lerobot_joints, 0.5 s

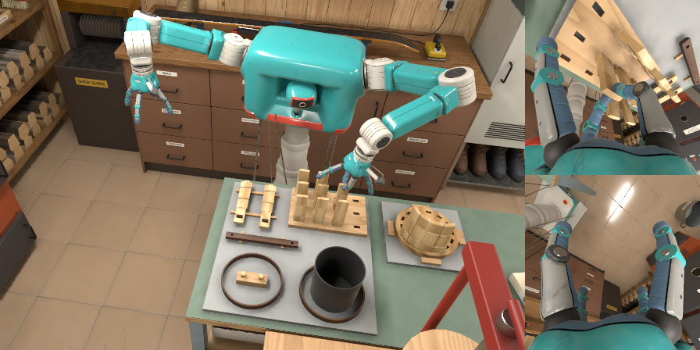R joints 97 85 -73 91 -71 105 -60, 441 -422 291, -1 -1 -100, -1 -100 1, 126, tips 0 -73 123, 72 0 123, 0 72 123, -72 0 123. L joints 106 68 -104 107 -64 61 57, 454 222 151, 3 -22 -97, 99 12 0, 5, tips 0 9 121, 86 0 116, 0 -9 121, -86 0 116. Torso joints 463. Base. Camera 1431 164 1060, -71 -15 -69, -25 97 5
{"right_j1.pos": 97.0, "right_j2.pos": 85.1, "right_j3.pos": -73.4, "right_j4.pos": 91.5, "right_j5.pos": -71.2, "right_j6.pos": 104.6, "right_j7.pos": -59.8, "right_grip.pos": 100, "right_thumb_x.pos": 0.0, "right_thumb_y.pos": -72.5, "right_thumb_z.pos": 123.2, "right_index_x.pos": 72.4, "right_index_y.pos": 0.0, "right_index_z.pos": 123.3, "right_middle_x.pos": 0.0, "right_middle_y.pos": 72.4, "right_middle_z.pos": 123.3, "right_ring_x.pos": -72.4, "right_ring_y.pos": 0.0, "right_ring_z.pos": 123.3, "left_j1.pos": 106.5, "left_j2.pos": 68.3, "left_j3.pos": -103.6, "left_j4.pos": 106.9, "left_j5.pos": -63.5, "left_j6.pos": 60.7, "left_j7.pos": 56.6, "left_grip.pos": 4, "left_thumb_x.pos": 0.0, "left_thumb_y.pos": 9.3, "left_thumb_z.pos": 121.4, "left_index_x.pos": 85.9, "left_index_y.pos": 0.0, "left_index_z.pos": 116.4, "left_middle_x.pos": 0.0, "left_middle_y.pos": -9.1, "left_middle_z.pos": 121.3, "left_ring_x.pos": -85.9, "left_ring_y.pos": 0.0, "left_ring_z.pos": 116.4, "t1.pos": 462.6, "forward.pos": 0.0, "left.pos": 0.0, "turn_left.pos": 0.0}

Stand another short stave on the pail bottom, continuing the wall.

{"right_j1.pos": 96.9, "right_j2.pos": 85.1, "right_j3.pos": -73.4, "right_j4.pos": 91.4, "right_j5.pos": -71.2, "right_j6.pos": 104.6, "right_j7.pos": -59.9, "right_grip.pos": 100, "right_thumb_x.pos": 0.0, "right_thumb_y.pos": -72.5, "right_thumb_z.pos": 123.2, "right_index_x.pos": 72.3, "right_index_y.pos": 0.0, "right_index_z.pos": 123.3, "right_middle_x.pos": 0.0, "right_middle_y.pos": 72.3, "right_middle_z.pos": 123.3, "right_ring_x.pos": -72.3, "right_ring_y.pos": 0.0, "right_ring_z.pos": 123.3, "left_j1.pos": 104.2, "left_j2.pos": 77.8, "left_j3.pos": -96.6, "left_j4.pos": 99.9, "left_j5.pos": -56.9, "left_j6.pos": 79.2, "left_j7.pos": 13.9, "left_grip.pos": 0, "left_thumb_x.pos": 0.0, "left_thumb_y.pos": -13.4, "left_thumb_z.pos": 103.7, "left_index_x.pos": 80.0, "left_index_y.pos": 0.0, "left_index_z.pos": 119.5, "left_middle_x.pos": 0.0, "left_middle_y.pos": 22.7, "left_middle_z.pos": 93.4, "left_ring_x.pos": -80.0, "left_ring_y.pos": 0.0, "left_ring_z.pos": 119.5, "t1.pos": 462.6, "forward.pos": 0.0, "left.pos": 0.0, "turn_left.pos": 0.0}
